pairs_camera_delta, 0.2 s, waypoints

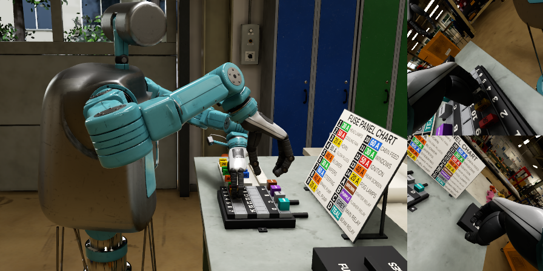R 141 75 1014, -1 97 24, 100 -1 7, 27, tips 15 26 124, 21 68 126, 4 68 125. L 96 175 1375, 0 99 15, -6 -15 99, 7, tips 15 -35 124, 21 -57 125, 5 -57 124. Base. Camera 559, 1 -97 -24

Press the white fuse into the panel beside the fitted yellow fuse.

R: position x=+0 y=+0 z=+0 thumb thumb_x=+0 thumb_y=+0 thumb_z=+0 index index_x=+0 index_y=+0 index_z=+0 middle middle_x=+0 middle_y=+0 middle_z=+0 | L: position x=+0 y=-1 z=-2 rotation rx=+0.0 ry=+0.0 rz=+0.1 grip=+3 thumb thumb_x=+0 thumb_y=+0 thumb_z=-1 index index_x=+0 index_y=-2 index_z=+0 middle middle_x=+0 middle_y=-2 middle_z=+0 | base forward=+0 left=+0 turn_left=+0.0
